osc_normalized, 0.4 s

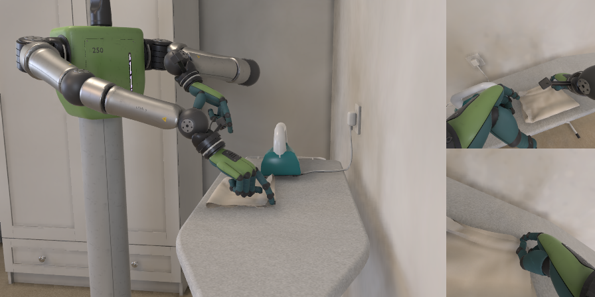R 763 4 887, 0 15 -99, 92 38 5, 0, tips 33 78 94, 28 110 121, 6 40 64, -10 37 59, -22 38 54. L 569 56 1037, 26 -25 -93, -70 -72 0, 61, tips 15 5 124, 15 -98 126, 7 -44 75, -10 -40 66, -21 -39 60. Camera 1581 -724 1219, -76 62 -18, 63 78 -1

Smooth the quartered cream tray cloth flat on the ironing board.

[0.001, -0.002, -0.015, 0.000, 0.000, 0.000, 1.00, 0.000, 0.000, 0.000, 0.000, 0.000, 0.000, 0.000, 0.000, 0.000, 0.000, 0.000, 0.000, 0.000, 0.000, 0.000, 0.000, 0.000, 0.000, 0.000, 0.000, 0.000, -0.26, 0.000, 0.000, 0.000, 0.000, 0.000, 0.000, 0.000, 0.000, 0.000, 0.000, 0.000, 0.000, 0.000, 0.000, 0.000]
